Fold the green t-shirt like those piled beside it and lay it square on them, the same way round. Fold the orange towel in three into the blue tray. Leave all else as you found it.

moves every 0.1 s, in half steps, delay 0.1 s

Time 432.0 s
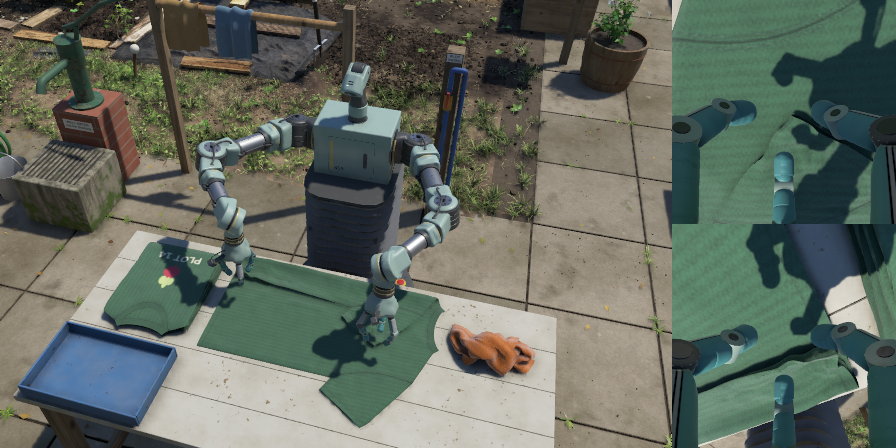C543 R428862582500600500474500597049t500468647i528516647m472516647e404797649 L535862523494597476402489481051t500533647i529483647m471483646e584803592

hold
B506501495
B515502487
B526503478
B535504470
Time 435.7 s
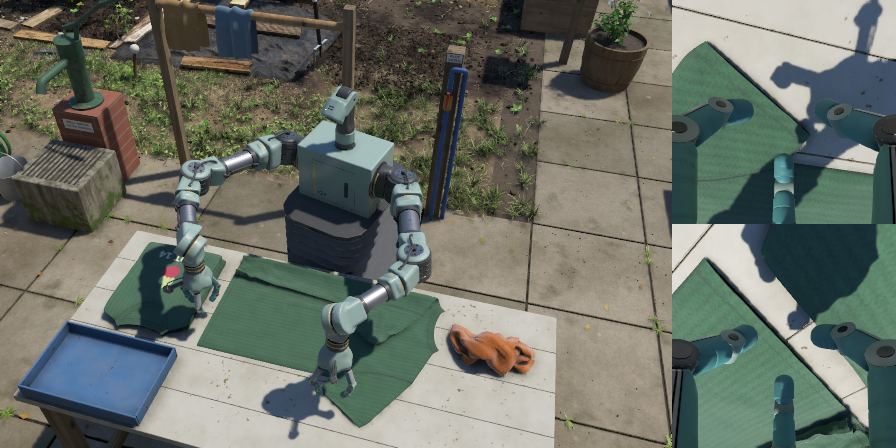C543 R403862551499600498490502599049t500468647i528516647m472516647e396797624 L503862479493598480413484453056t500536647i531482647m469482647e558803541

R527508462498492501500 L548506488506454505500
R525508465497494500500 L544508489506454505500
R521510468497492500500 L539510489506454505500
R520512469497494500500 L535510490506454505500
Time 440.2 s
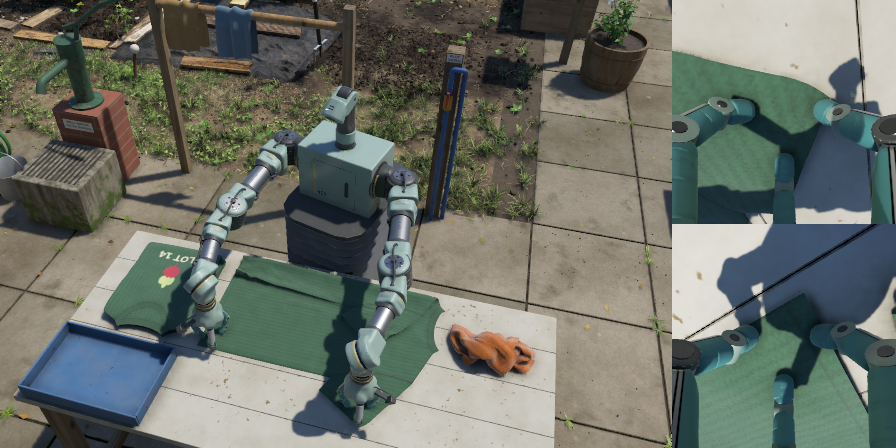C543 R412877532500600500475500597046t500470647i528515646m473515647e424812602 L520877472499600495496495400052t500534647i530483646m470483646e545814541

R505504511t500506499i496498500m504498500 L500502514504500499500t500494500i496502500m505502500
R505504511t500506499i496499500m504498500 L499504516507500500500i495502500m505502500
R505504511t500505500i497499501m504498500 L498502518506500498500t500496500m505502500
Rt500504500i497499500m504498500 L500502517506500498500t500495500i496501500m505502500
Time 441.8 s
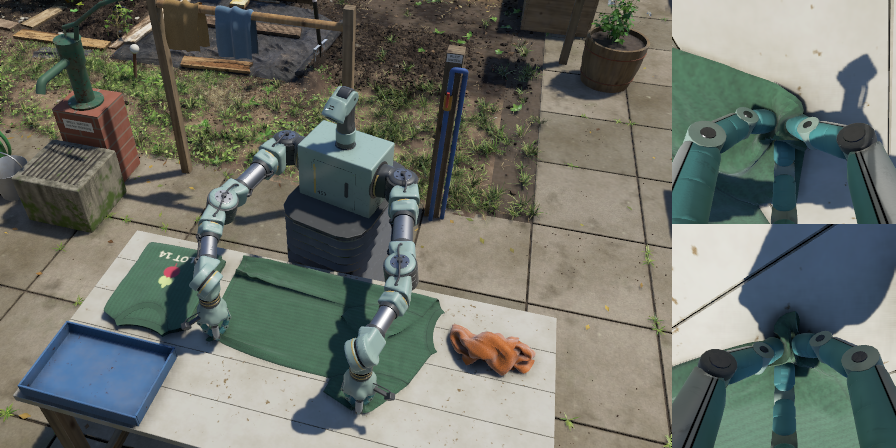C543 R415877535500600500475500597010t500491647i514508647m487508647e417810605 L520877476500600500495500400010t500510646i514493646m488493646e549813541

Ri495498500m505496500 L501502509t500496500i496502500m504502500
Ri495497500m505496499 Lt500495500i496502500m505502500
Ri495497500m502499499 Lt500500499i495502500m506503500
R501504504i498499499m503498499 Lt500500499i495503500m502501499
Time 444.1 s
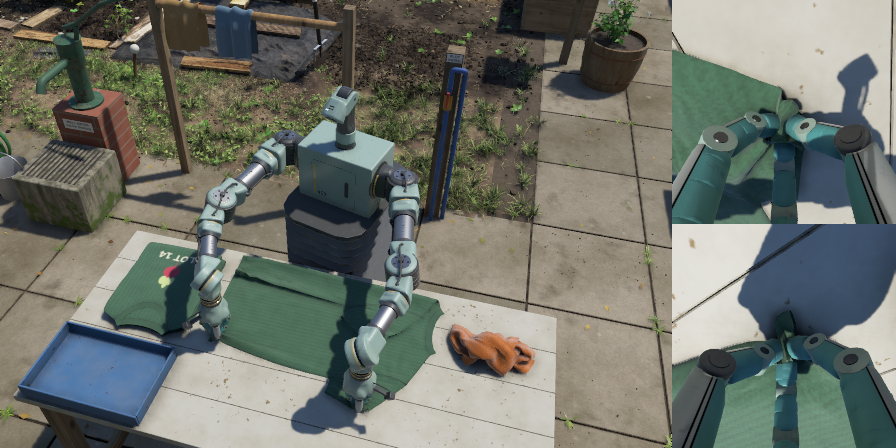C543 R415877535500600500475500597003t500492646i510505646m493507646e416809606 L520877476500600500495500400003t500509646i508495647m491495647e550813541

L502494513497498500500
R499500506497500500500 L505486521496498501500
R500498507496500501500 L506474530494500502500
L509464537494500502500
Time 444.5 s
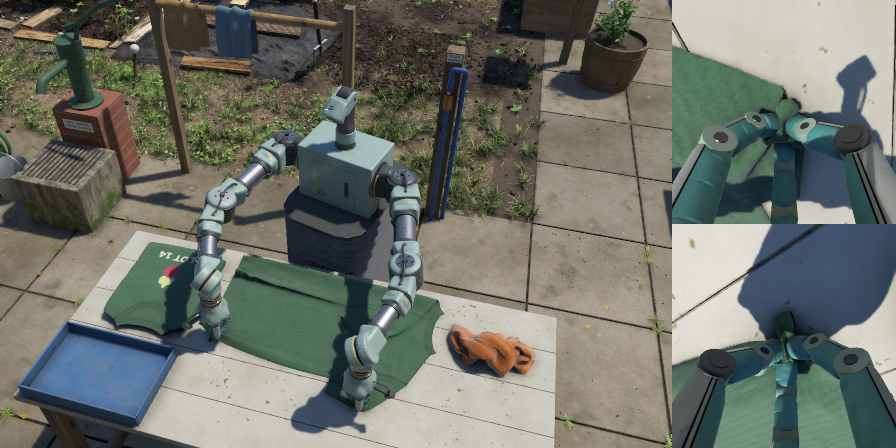C543 R415877535500600500475500597003t500492646i510505646m493507646e415809607 L520876478500600499496499400003t500509646i508495647m491495647e558811540

R500496507494500502500 L510456545494500502500
R500494507494500502500 L510454549494500502500
R500492510494500502500 L510452549494500502500
R501490512493500500500 L511448551494500502500
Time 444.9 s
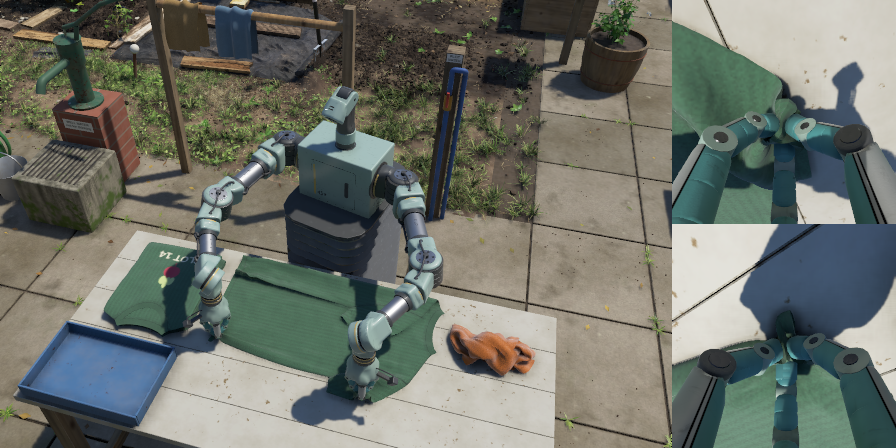C543 R415877536499600497475503597003t500492646i510505646m493506646e413808608 L522871483499600495496495400003t500509646i508495647m491495647e568808541

R500488514491500501500 L512442555494500502500
R503486515491500501500 L514440558494500502500
R503484518490500503500 L514438561494500502500
R504484519490500503500 L514440561496500501500
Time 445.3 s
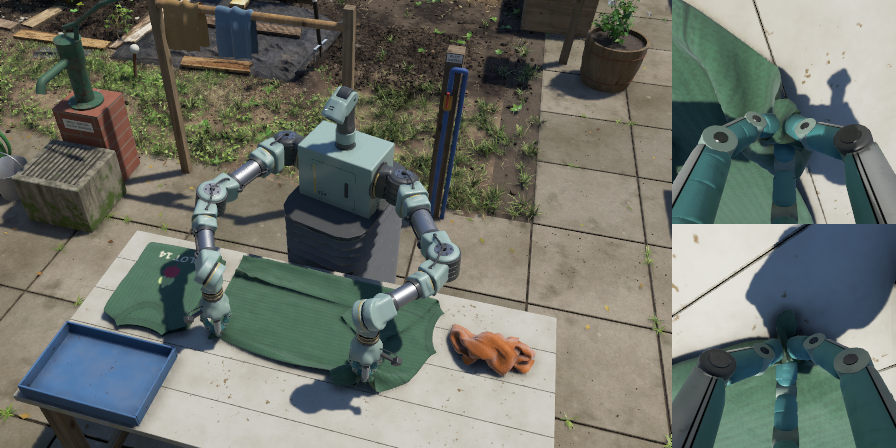C543 R416875537498600492475507597003t500492646i510505646m493507646e407807612 L524861493497600491496491400003t500509646i508495647m491495647e582802545

R504482519490500503500 L513442560496500501500
R505480524490500503500 L512448555496500501500
R506478525490500503500 L513452552494500502500
R506474530490500503500 L511456551
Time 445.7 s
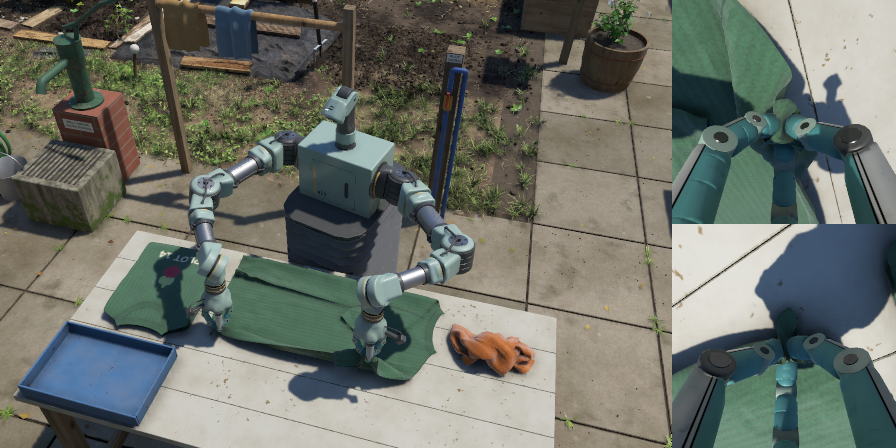C543 R416873540496599487475512596003t500492646i510505646m493507646e403805616 L527853501497599488496488401003t500509646i508495647m491495647e587799547

R507470534490500503500 L509458547494500502500
R508470536488500504500 L511464546
R507474537488500504500 L510472545494500502500
R507484534488500504500 L510484545496500501500
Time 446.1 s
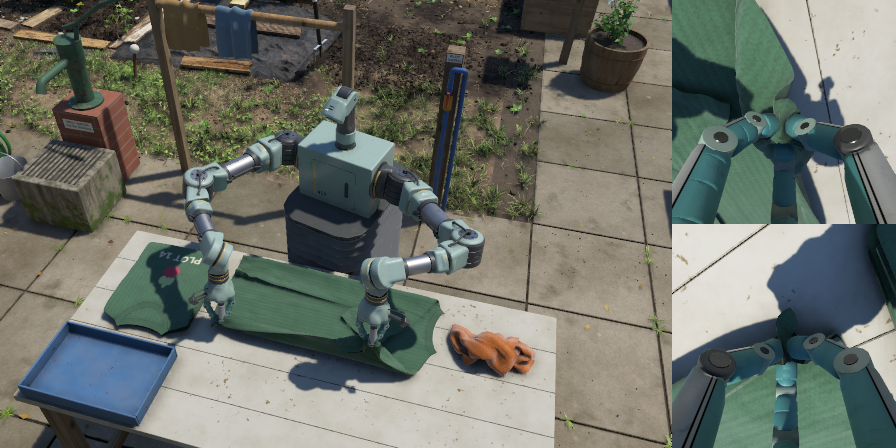C543 R418869544495598481475517595003t500492646i510505646m493506646e397802622 L529846508496599485496485401003t500509646i508495647m491495647e593797550

R509494533488500501500 L510498545496500501500
R508504531488500501500 L510514545496500501500
R506512533488500501500 L510528545
R506514530488500504500 L510538545496500501500
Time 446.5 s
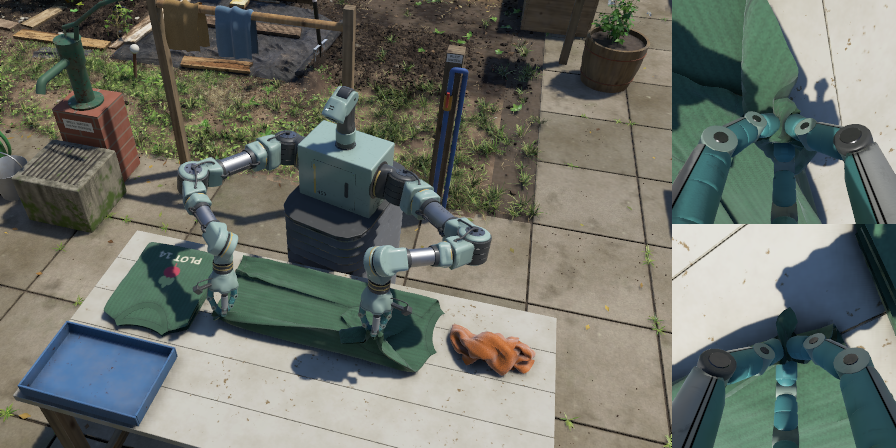C543 R419867550493596473474524594003t500492646i510505646m493506646e391802629 L531846516495598482497482402003t500509646i508495647m491495647e600798552

R505516528488500504500 L510542545
R505514524490500503500 L511546546
R505514521490500503500 L511548551496500501500
R504512519491500501500 L513552557
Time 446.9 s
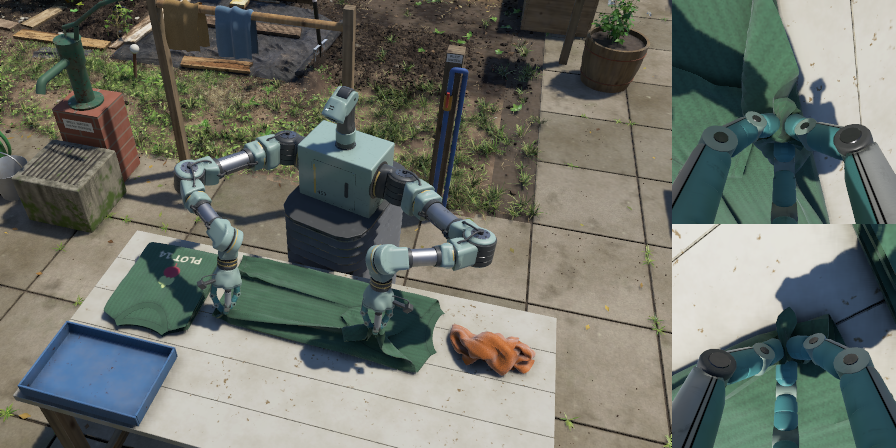C543 R420870553491594468474529592003t500492646i510505646m493506646e388803632 L532852522495598480497480402003t500509646i508495647m491495647e603801554

R504512519491500501500 L514554561496500501500
R503510518491500501500 L516558564497500502500
R504510517490500503500 L515560566497500502500
R503510515 L514558561496500501500
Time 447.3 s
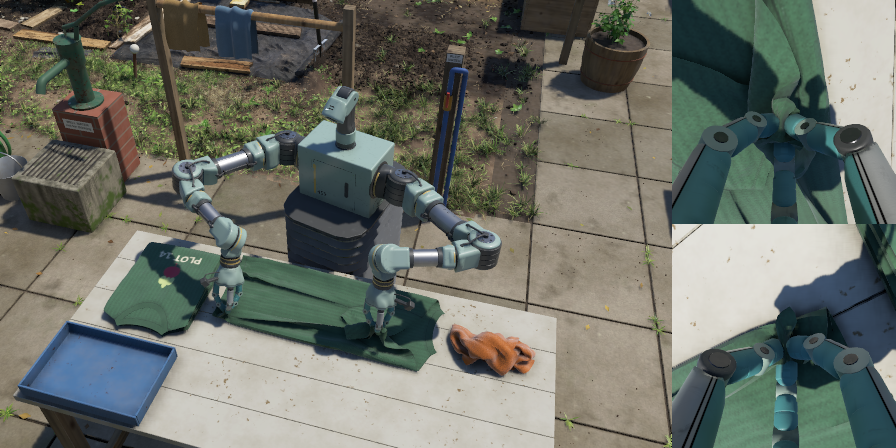C543 R421872556490592463473533590003t500492646i510505646m493506646e386805634 L535862531494597478497478403002t500509646i508495647m491495647e608806556

R502510513492500503500 L512552558496500501500
R501508512494500502500 L511542546
R501506509 L508532536
L505518524
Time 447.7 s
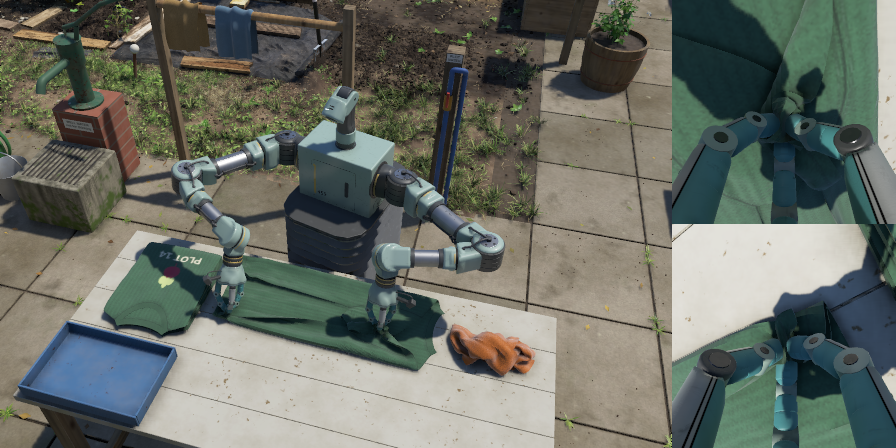C543 R421874558488590458473537589003t500492646i510505646m493506646e385807636 L538872541493597476497475403002t500509646i508495647m491495647e612811559

L502508513i463521462
hold
hold
hold
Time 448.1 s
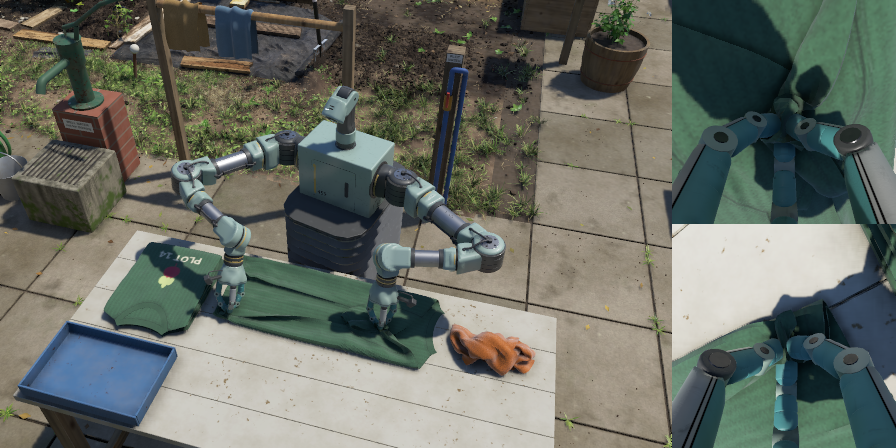C543 R422875558488590458473538589003t500492646i510505646m493506646e385807636 L538874543493597476497475403002t500509646i508495647m491495647e612812559

hold
hold
R498498501 L500498503498500501500
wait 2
R500498500
hold
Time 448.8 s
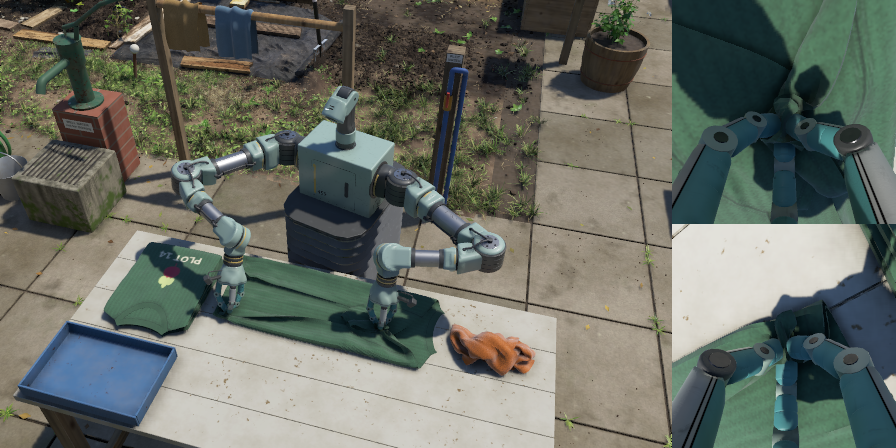C543 R421875558488590458473538589003t500492646i510505646m493506646e385807636 L538874543493597475497475403002t500509646i508495647m491495647e612812560

hold
R500498503
Rt500530477i463480465m535477464 Lt500469477i464521463m538521463
Rt500519486i474486478m525483477 Lt500480485i474515476m527515476
R500498503502500499500t500495497i498499495m500498495 L500498503502500499500t500504497i499501494m502501494
R501496504504500499500t500477500i516510500m481509500 L501498504503500498500t500522501i518490500m483489500
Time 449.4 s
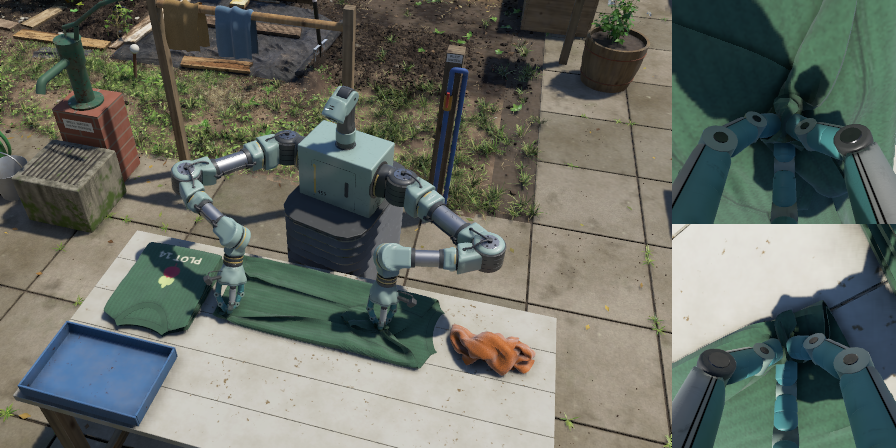C543 R421875558488590458473538589003t500492646i510505646m493506646e385807636 L538874543493597475497475403003t500509646i508495646m491495647e612812560

R501496504508500497500t500475501i520513501m477512501 L501496504506500498500t500525501i522487501m479487501
R502496506510500497500t500478502i520513503m478512503 L502496506506502498500t500522502i521487503m479487503
R500496507512500496500t500492501i509506501m490505501 L500494507508502497500t500507500i510494501m490494501
R500496507512500496500t500499500i502502500 L500494507508500497500i502498500m497498500
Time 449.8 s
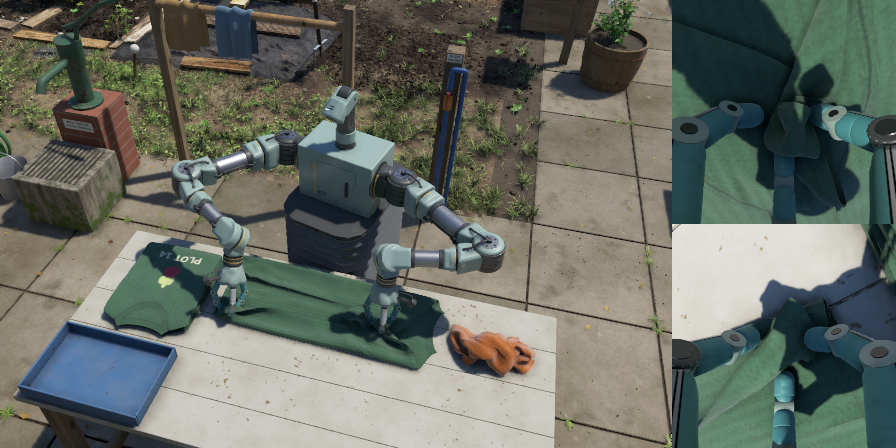C543 R422874558489592461473535590047t500467646i527515646m474515646e385807636 L538874544494597478497478403047t500533646i527485646m474485646e612812559

R500496507515500497500t500502500i499500500 L500494507510500497500i498501500m502501500
R500496507517500496500 L502494506510500497500t500492498i489506497m511506497
R501496509517500496500 L503494508512500496500t500486496i481511493m519511493
R501496509517500496500m501500500 L503494508512500496500t500486495i482511492m518511492
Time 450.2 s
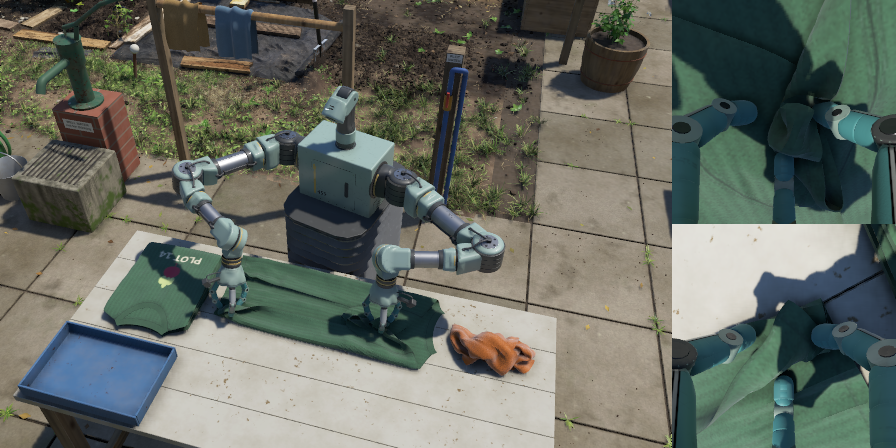C543 R422874559491595469474528592051t500466646i529517646m471517646e387805634 L539874544495598483496483402046t500532646i526485646m473485646e611811559

R503494508517500496500 L500494507510500497500t500493498i492505497m509505497
R500494507517500496500 L500494507510502497500t500499501i500500502m500500502
R500494507514500495500 L500496507508500497500t500502503i505497504m496497504
R500496507512500496500 L502496506508500497500i504497504m496497504
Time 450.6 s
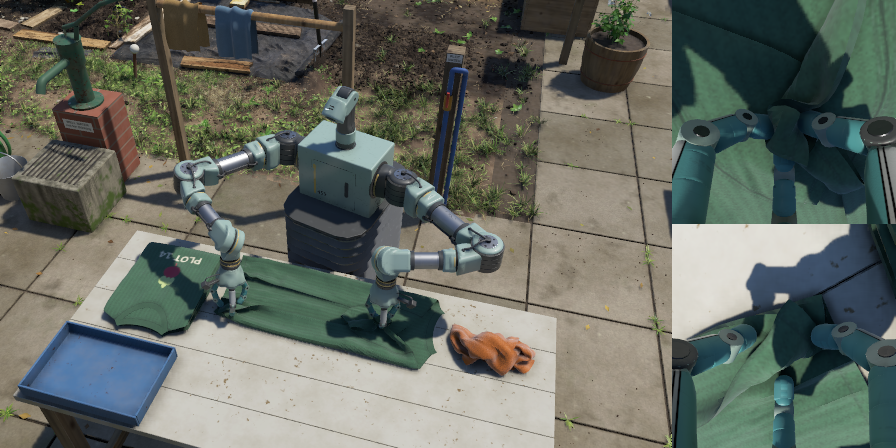C543 R422874560494597478475519595050t500467646i529517646m472516646e388804632 L539873545497599489496489401016t500520643i512493641m488493641e611811558

R502498506510500497500 L500496507508500497500t500502502i503498503m497498503
R502498506 Li502499502m498499502
R501498504506500498500
Lm499500500
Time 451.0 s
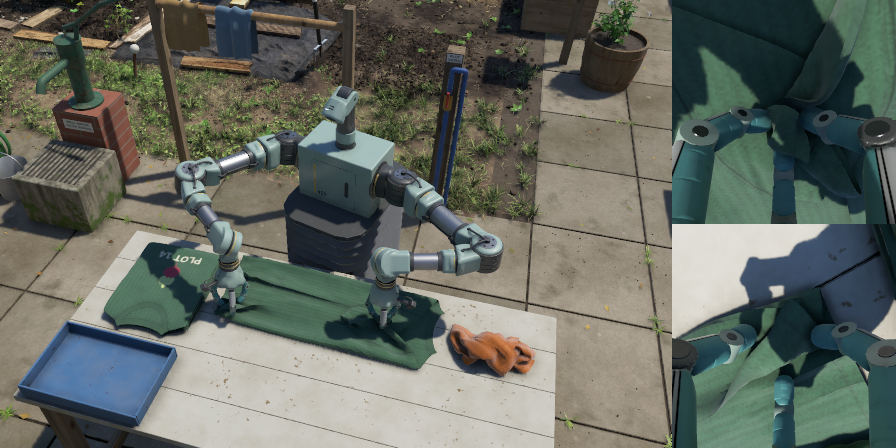C543 R423874561496599485475514596050t500467646i529517646m472516646e390803630 L539873546499600494495494400025t500523646i517490645m484490645e610811558

Li501500500
Lm499499500
Li501499501m499499501
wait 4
L500498500
hold
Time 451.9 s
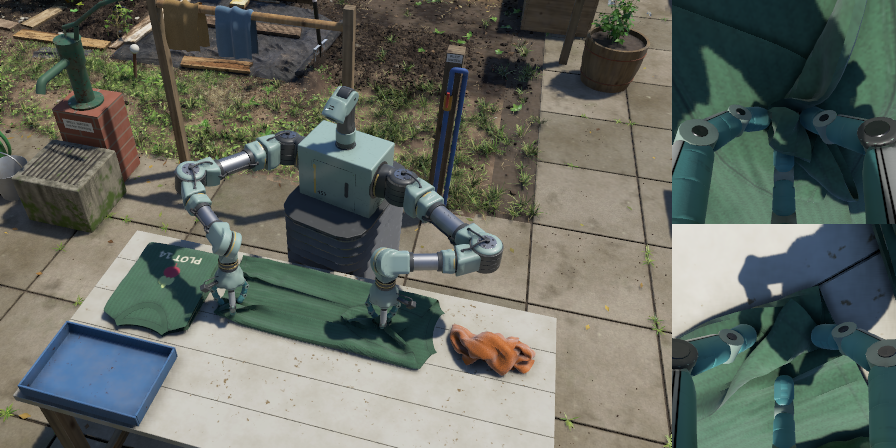C543 R423874561497599486475512596050t500467646i529517646m472516646e390803630 L539873546499600494495494400027t500523646i518489646m482490646e610811558

hold
hold
R499498506503500500500 L500498503502500499500t500500501i501500500m499500500
R500498507504500499500 L501496504t500504501i504498500m496498500
R503498510509500499500 L500496507503500500500t500511501i511494501m489494501
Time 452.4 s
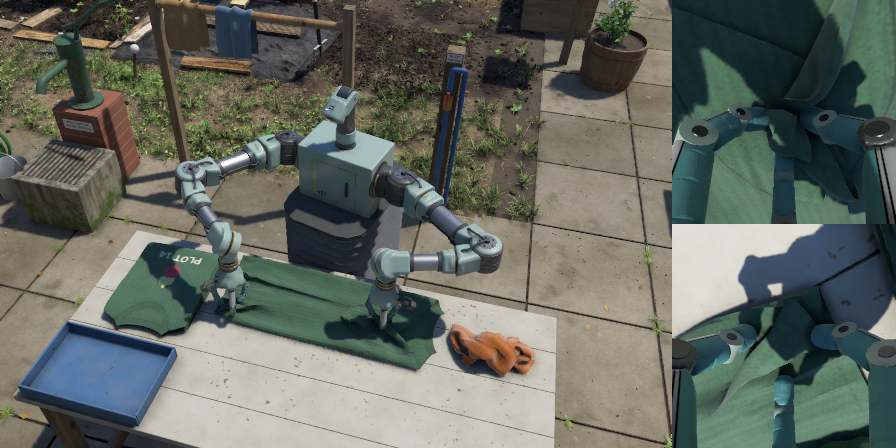C543 R423874561496599487475512596050t500467646i529517646m472516646e390803630 L540873546499600494495494400027t500523646i518489646m482490646e610811558

R502498513512500496500 L501496512503500500500t500514500i514492500m486492500
R503500518515500497500 L502496513504500499500t500511500m488493500
R504500519517498496500 L502496516506500498500
R504500519515498497500 L502496516507500500500i503498500
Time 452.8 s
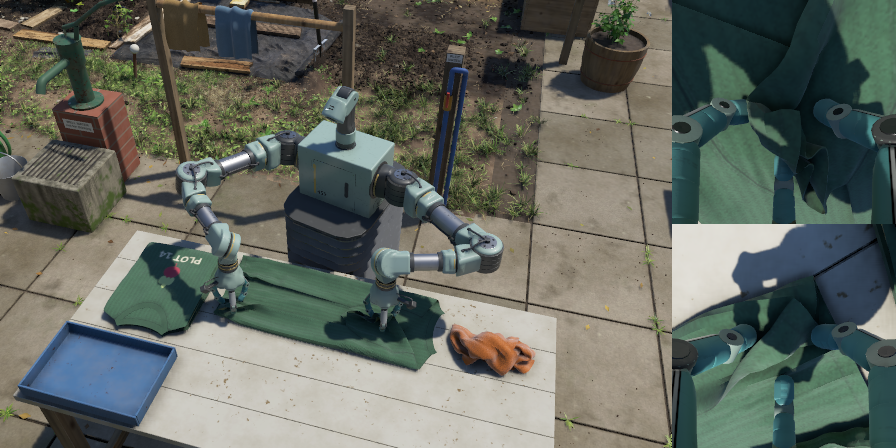C543 R423874563498600493475507597050t500467646i529517646m472516646e391803629 L540873547499600496495496400055t500537647i531482647m470483647e610811558

R503498522510500497500 L503496518507500500500
R505498524 L505496521507500500500
R505498528 L506494525508500497500
R506498530 L506494530509500496500e496492498
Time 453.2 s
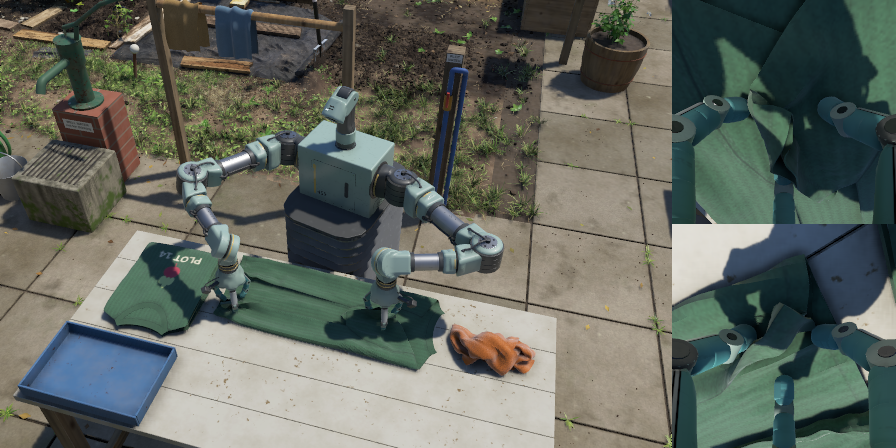C543 R424874566500600500475500597050t500467646i529517646m472516646e391802628 L540873550500600501495501400061t500539647i533481647m466481647e610811558

R506498533 L507496534510500497500
R508496536 L508496539512500496500
R508496536 L510496542512500496500
R508496536 L510494542512500496500
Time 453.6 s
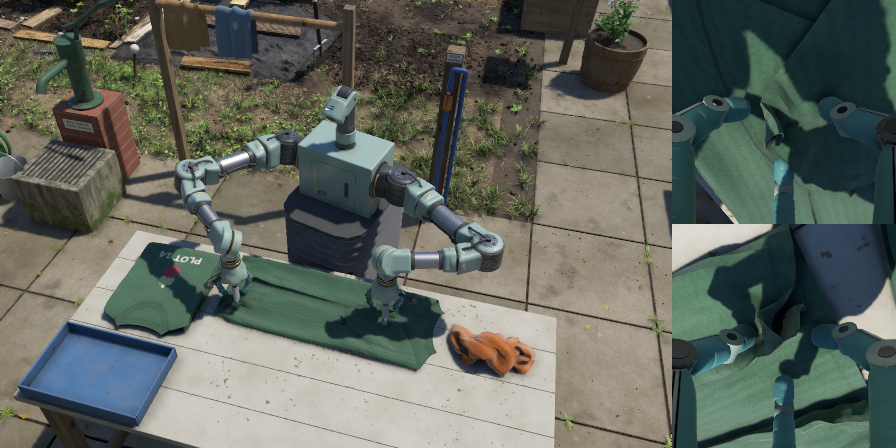C543 R425874571500600500475500597050t500467646i529517646m472516646e389802631 L542873555502600506495506400061t500539647i533481647m466481647e611810558

R507496534 L509496540513500498500
R506496533 L508496539513500498500
R506494530 L507494534512500496500
R506490525 L506486530512500496500
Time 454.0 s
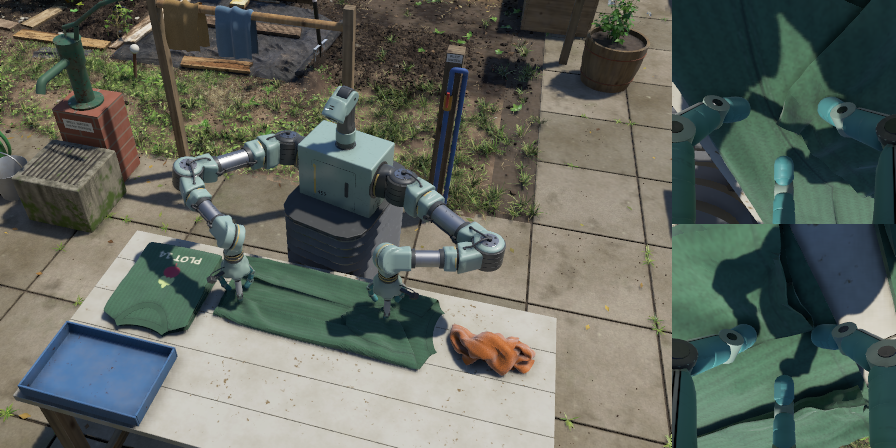C543 R427874577499600500475500597050t500467646i529517646m472516646e387801634 L544872562503599514496514401061t500539647i533481647m466481647e612810559

R506482523 L506478525512500496500
R504470519 L505466524512500496500
R504458519 L505458521512500496500
R503452518 L504450519510500497500
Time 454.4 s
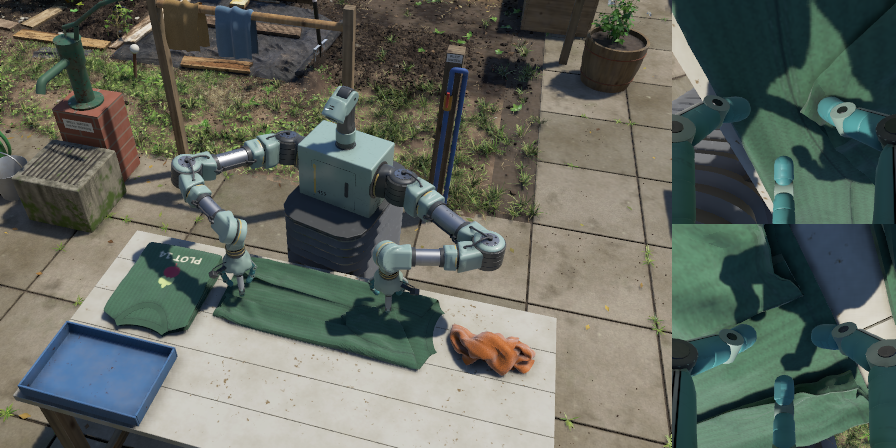C543 R428872580500600500475500597050t500467646i529517646m472516646e386800636 L545870566506598520496521402061t500539647i533481647m466481647e612810559

R503450515 L503450518509500499500
R504458512 L503456515506500498500
R501468509 L501468512506500498500
R500482507 L500480507
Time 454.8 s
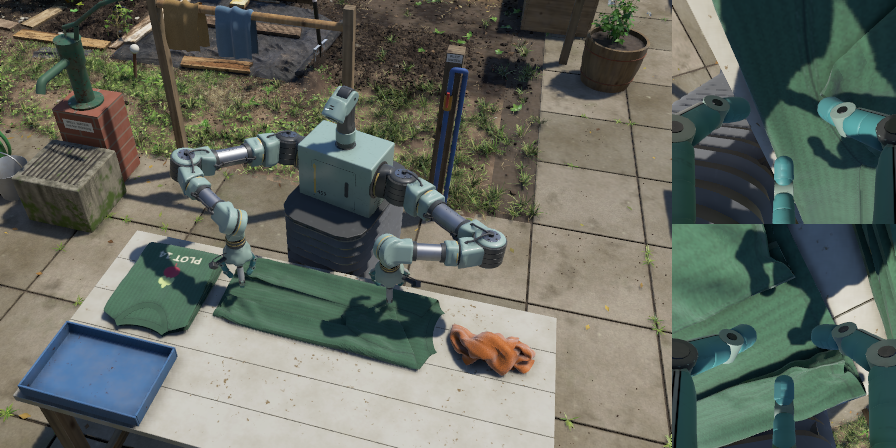C543 R428864582500600499475500597050t500467646i529517646m472516646e386795638 L546862569507596526496526403061t500539647i533481647m466481647e612807559

hold
hold
R500496503 L500496503
hold
hold
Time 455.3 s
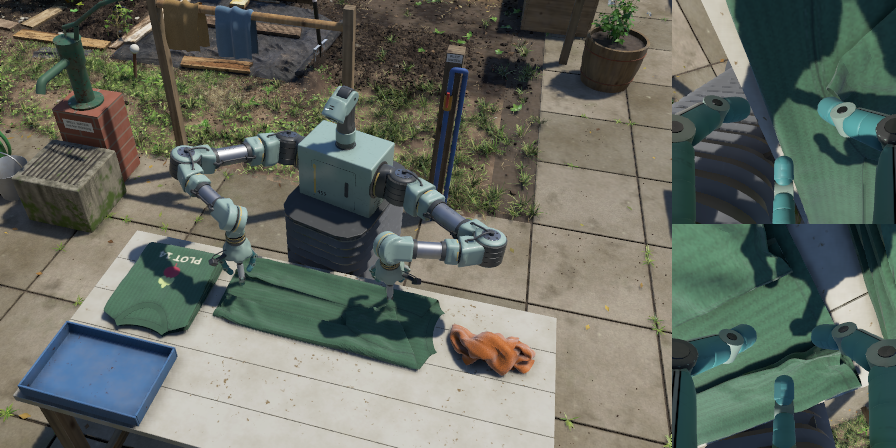C543 R428862583500600500475500597050t500467646i529517646m472516646e386794638 L546860569507596527496528404061t500539647i533481647m466481647e612807559

Rt500498500i502501500m498501500 L496496501t500496499i496502499m504502499
R499498506500504500500 L489496498t500486496i483510495m517510495
R500498510500508500500 L477496492t500496499i495503499m504503499
R499496513500512500500 L465494488497502500500t500486496i484510494m516509494
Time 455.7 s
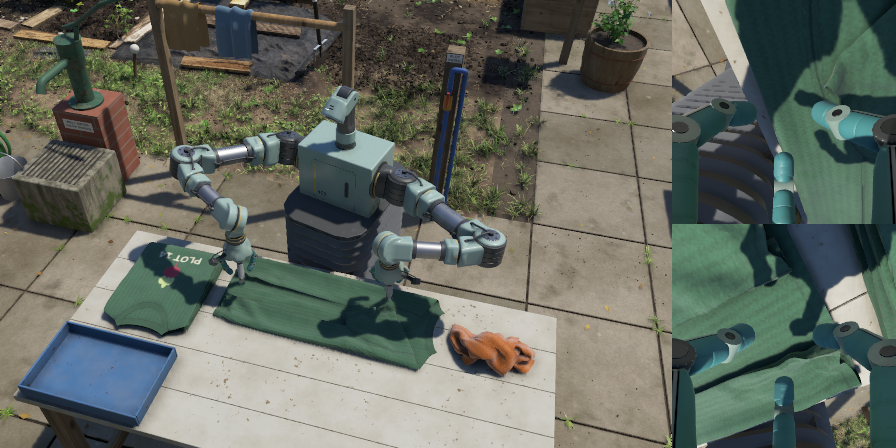C543 R428862583500600500476500597054t500465646i530517646m470517646e386794638 L545859569507596527496527404042t500530645i525486644m475486644e611806559

R502496516500514500500 L451492483496502501500t500505502i507496502m493496502
R501496519500518500500 L441492478t500506502m493496503
R502496523500522500500 L428492475496504501500m490494504
R501494526500526500500 L420490473494504502500
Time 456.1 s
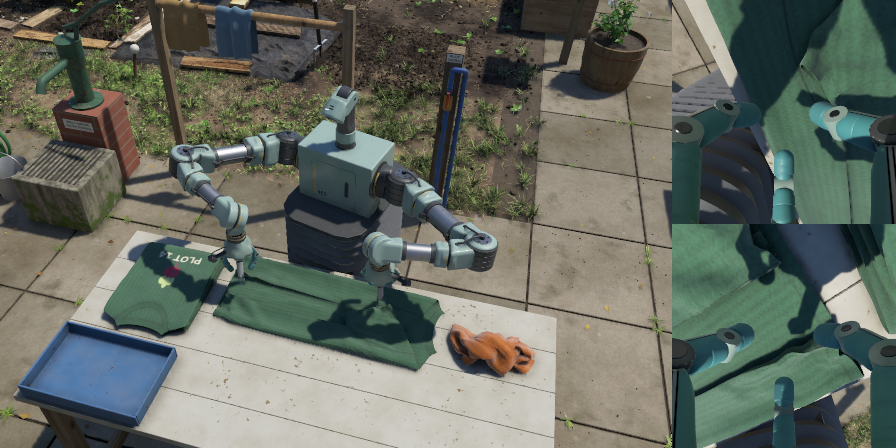C543 R429862585499600500484500599054t500465646i531518646m470517646e385794640 L537859566507596526495526404048t500533646i528484646m472484646e604806554

R502494528500530500500 L410490470494504502500e413486456
R501496529500532500500 L403490471495504503500e405486459
R502496530500534500500 L396492471495504503500e397482462
R502498530500536500500 L390492470492506503500e390484465
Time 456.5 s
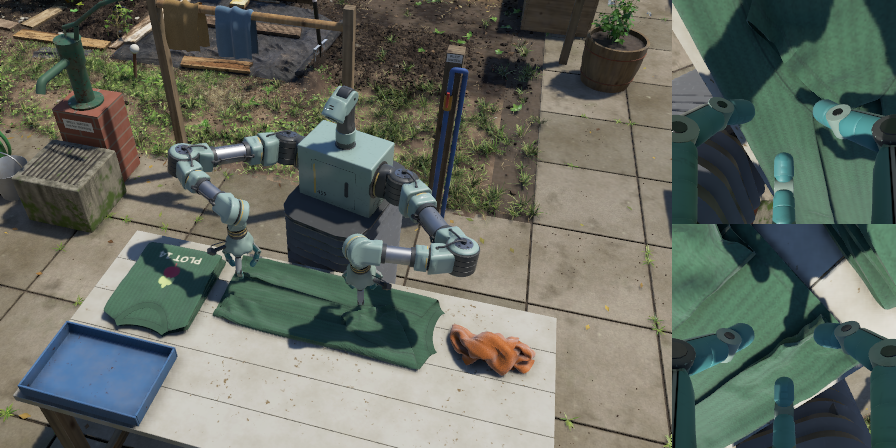C543 R429861590499600500504500600054t500465646i531518646m470517646e383795643 L520857560507597523492523403053t500535646i530483646m470483647e586803546

R505498531500540500500 L386494470492506503500
R504498529499542498500 L382496471492506503500
R505500531499542498500 L378498476492506503500
R504500529500542500500 L377500479491506504500
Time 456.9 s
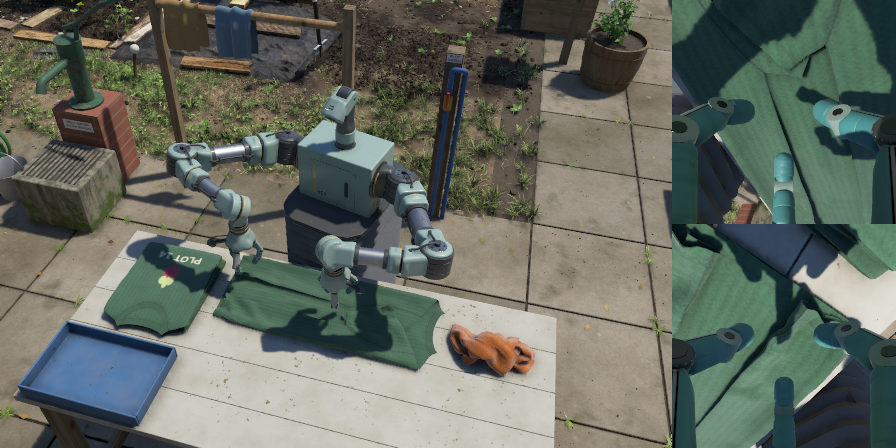C543 R430861594500600500524500597054t500465646i531518646m470517646e382796645 L503857556506598519489520403053t500535646i530483646m470483647e572801542

R504502529500544500500 L375502483491506504500
R505504528500544500500 L375506486491506504500
R506506525500544500500 L375508490492506503500
R505506524502544499500 L378510493491506504500
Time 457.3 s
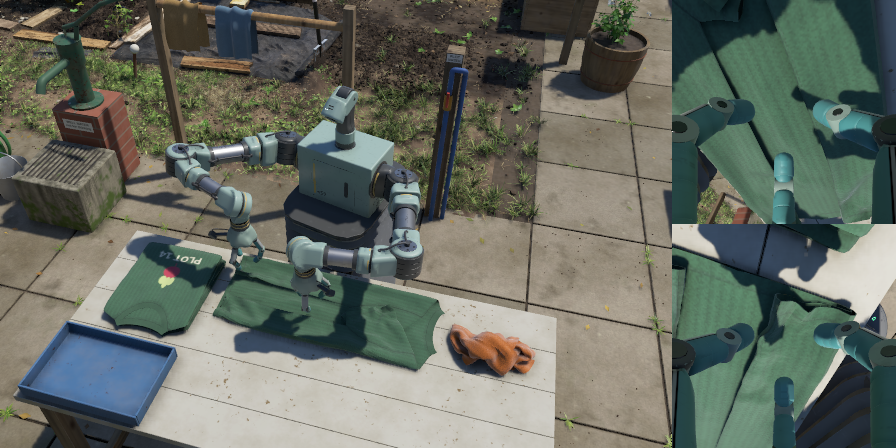C543 R430862599500600500547500588054t500465646i531518646m470517646e380798647 L482858553505599514485515402053t500535646i530483646m470483647e552800541

R503506522502544499500 L381512498491506504500
R505508521500544500500 L384514502491506504500
R506510518500544500500 L385516508492506503500
R506510515500542500500 L389516510493506505500
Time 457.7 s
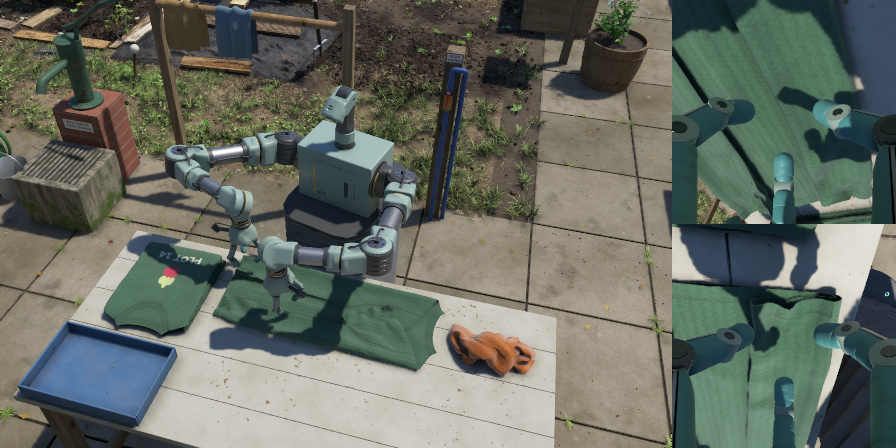C543 R431864602500600500570500571054t500465646i531518646m470517646e379801649 L459861553504599509481510402053t500535646i530483646m470483647e527801546

R505512514500542500500e498514501 L394518514493506505500
R506512513500540500500 L400520514492506506500
R505512511500538500500 L407520517492506503500
R507512510500534500500 L413520520492504503500
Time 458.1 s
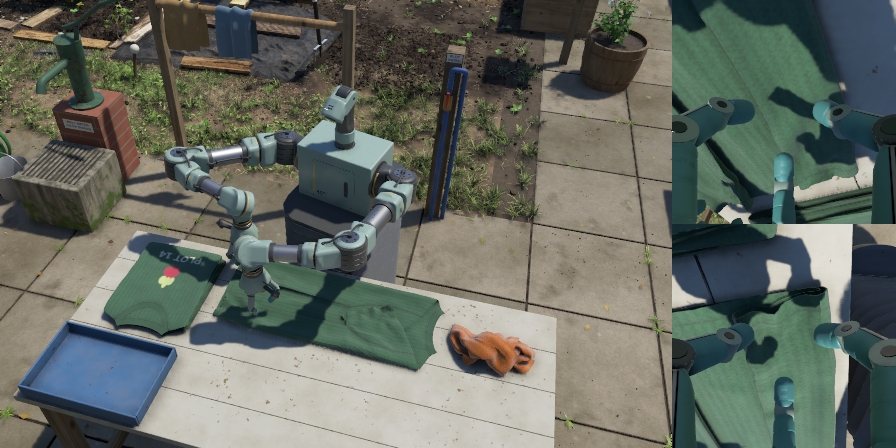C543 R431866604500600500584500555054t500465646i531518646m470517646e378803650 L443864555503600506478506403053t500535646i530483646m470483647e514802551

R506510508500532500500 L421518519492504503500
R505510507500530500500 L428518519493504505500
R505510507500526500500 L437518518495504503500
R505510504500524500500 L445516519497504502500
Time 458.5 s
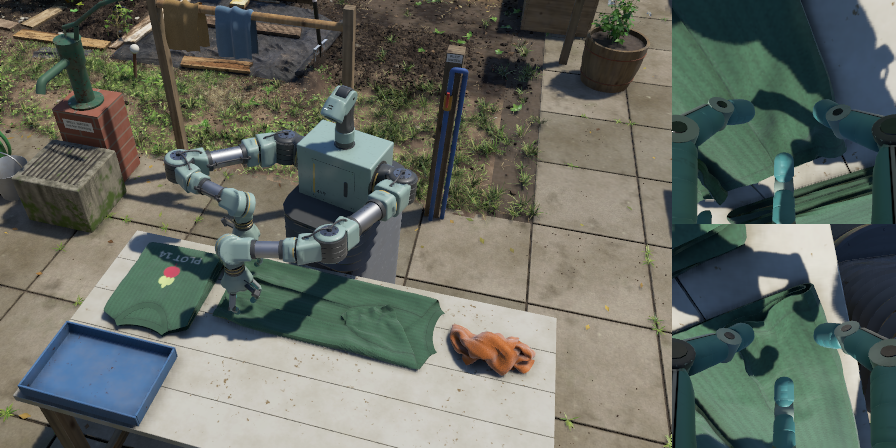C543 R432868605500600500592500538054t500465646i531518646m470517646e378806650 L430867558502600502475503403053t500535646i530483646m470483647e501804560

R505506504500520500500 L454514518497504502500
R504504502500516500500 L463510517497502502500
R504502502500512500500 L474506511
R503502500 L486504508
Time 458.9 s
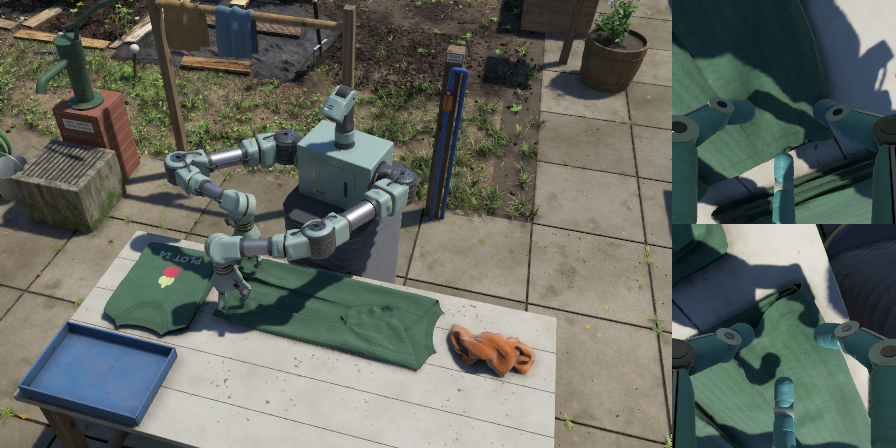C543 R432870606501600500596499528054t500465646i531518646m470517646e378808650 L422870561501600501473501404053t500535646i530483646m470483647e492807567

L493500505498500501500
L500500503
hold
hold
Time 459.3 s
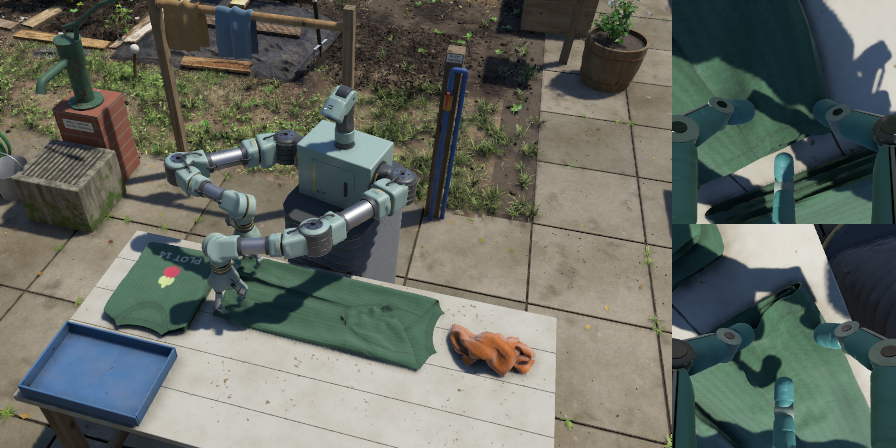C543 R432870606501600500597499525054t500465646i531518646m470517646e378809650 L420871561500600500474500404053t500535646i530483646m470483647e490807569

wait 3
R506496501 L506496501
L507496500
hold
hold
R503498500
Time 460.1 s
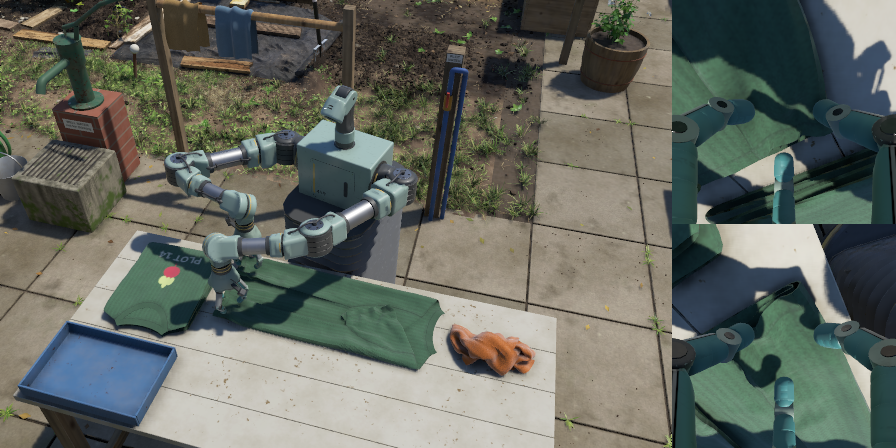C543 R432870606501600500597499526054t500465646i531518646m470517646e378809649 L420871561500600500473500404053t500535646i530483646m470483647e490807569

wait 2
R503502500 L506502501
R504508499501502502500 L506508501
R506516498 L506516501
R507522495 L506520501
R505520497 L506520501
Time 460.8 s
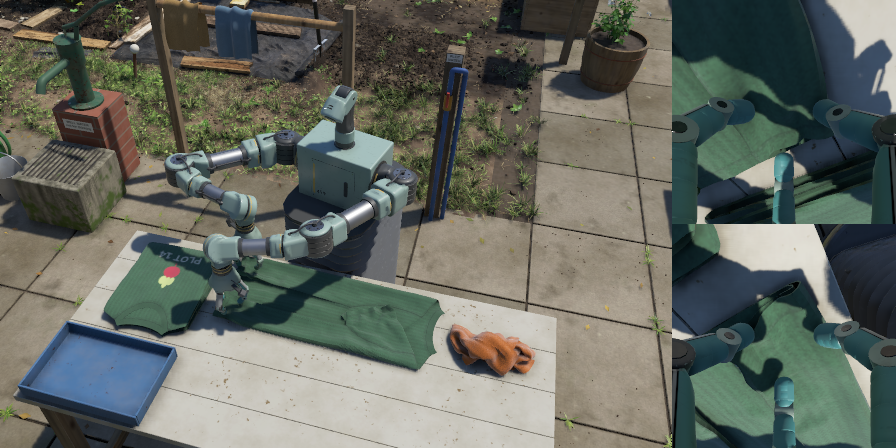C543 R433872606500600501597500525054t500465646i531518646m470517646e378809649 L420872561500600500473500404053t500535646i530483646m470483647e491808569

R504516499 L504514502
R503508500 L504510502
R504506502498500501500 L504506502
R503504500 L504506502
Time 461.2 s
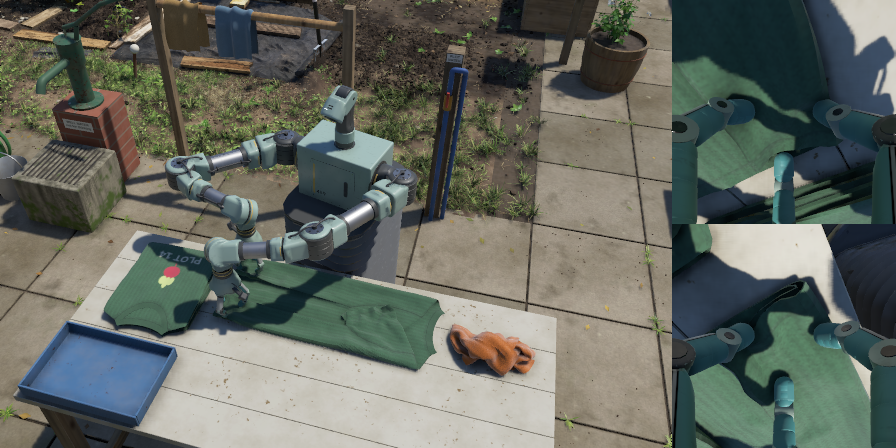C543 R433875605500600501597500525054t500465646i531518646m470517646e378812648 L420875561500600500474500404053t500535646i530483646m470483647e491810568

R503506500 L504504502
R503506500
L504500502i500500501
R503504500
